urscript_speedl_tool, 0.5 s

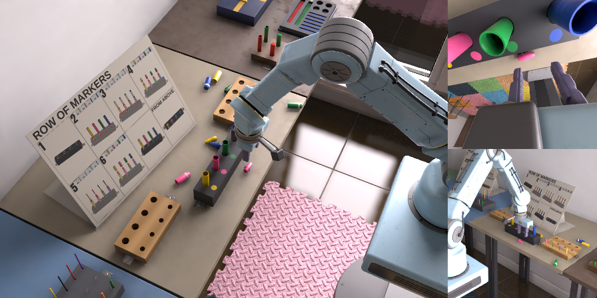R 66 1140 864, -1 100 0, 48 0 88, 43. Base. Camera 1207, 0 79 61, 100 0 0

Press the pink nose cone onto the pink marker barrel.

speedl(in_tool([-0.005, -0.020, 0.029, 0.00, 0.00, -0.01]), a=5)
rq_move(103)
set_base([0.000, 0.000, 0.000])
